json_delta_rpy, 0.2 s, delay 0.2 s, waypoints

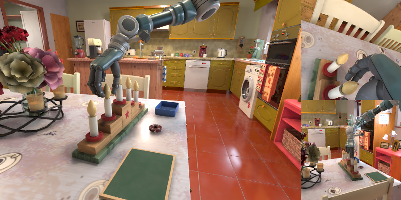R 511 -189 168, 0 0 -100, 56 83 0, 33, tips 15 23 125, 24 70 125, 6 71 125, -10 41 66, -21 39 60. Base. Camera 314 284 297, 12 -95 -30, -99 -13 2

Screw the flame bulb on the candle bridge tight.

{"arm": {"position": {"x": 0.2, "y": 1.1, "z": 0.4}, "rotation": {"roll": 0.3, "pitch": -0.5, "yaw": 43.1}, "thumb": {"thumb_x": -0.2, "thumb_y": 0.2, "thumb_z": 0.0}, "index": {"index_x": 0.0, "index_y": 0.1, "index_z": 0.0}, "middle": {"middle_x": 0.0, "middle_y": -0.3, "middle_z": -0.3}, "ring": {"ring_x": -0.1, "ring_y": -0.2, "ring_z": -0.9}, "little": {"little_x": 0.3, "little_y": 0.0, "little_z": 0.2}}, "base": {"forward": 0.1, "left": 0.0, "turn_left": 0.1}}
